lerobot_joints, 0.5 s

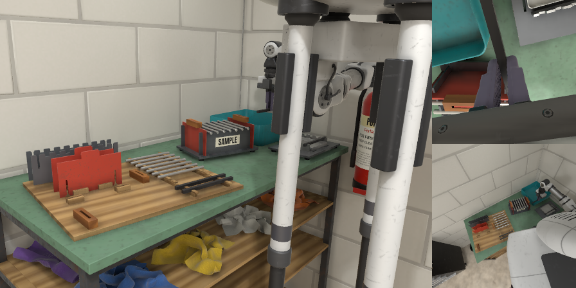R joints 77 96 -79 102 98 -99 -83, 689 -215 170, 0 0 -100, -95 -33 0, 9. Torso joints 687. Base. Camera -523 687 413, 85 -46 -26, -47 -88 2
{"j1.pos": 76.9, "j2.pos": 95.8, "j3.pos": -79.2, "j4.pos": 101.8, "j5.pos": 98.2, "j6.pos": -99.2, "j7.pos": -82.9, "grip.pos": 9, "t1.pos": 687.0, "forward.pos": 0.0, "left.pos": 0.0, "turn_left.pos": 0.0}

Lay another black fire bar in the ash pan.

{"j1.pos": 87.2, "j2.pos": 89.5, "j3.pos": -85.3, "j4.pos": 99.3, "j5.pos": 90.1, "j6.pos": -94.6, "j7.pos": -98.1, "grip.pos": 0, "t1.pos": 687.3, "forward.pos": 0.0, "left.pos": 0.1, "turn_left.pos": 0.0}
